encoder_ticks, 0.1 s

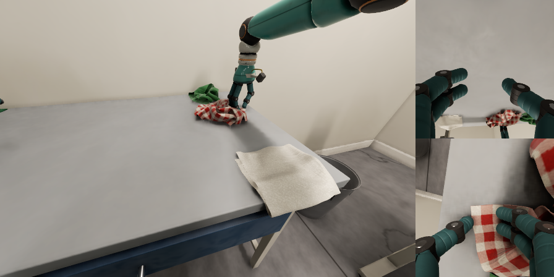R joints 92 36 -65 27 82 -80 -100, 672 -279 778, 0 1 -100, -34 94 0, 28, tips 0 -23 146, 12 22 147, -12 22 147. L joints 118 91 -112 105 -57 51 24, 489 295 901, 11 -38 -92, 99 5 9, 43, tips 0 31 146, 12 -30 147, -12 -30 146. Torso joints 429. Base. Head -14 34. Camera 188 -22 982, 80 -20 -56, -25 -97 0
3091,2455,1309,2361,2979,1136,911,28,0,-23,146,12,22,147,-12,22,147,3394,3080,768,3245,1396,2624,2317,43,0,31,146,12,-30,147,-12,-30,146,429,0,0,2048,1887,2439

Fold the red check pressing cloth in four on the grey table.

3090,2451,1309,2355,2977,1139,909,28,0,-23,146,12,22,147,-12,22,147,3393,3080,768,3245,1397,2624,2317,43,0,31,146,12,-30,147,-12,-30,146,429,0,0,2048,1887,2439
